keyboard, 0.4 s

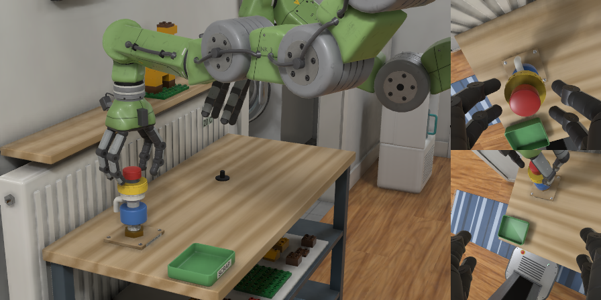R -8 391 1370, -35 91 -24, 10 30 95, 126, tips 18 -74 147, 18 74 147, -18 74 147, -18 -74 147. L -181 511 1383, 0 100 0, 74 0 67, 61, tips 18 38 147, 18 -38 146, -18 -38 146, -18 38 146. Base. Camera 654, 0 32 95, 100 0 0

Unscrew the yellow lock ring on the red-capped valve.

L> f18 s1 thumb 0 2 1 index 0 -6 1 middle 0 -6 1 ring 0 5 1
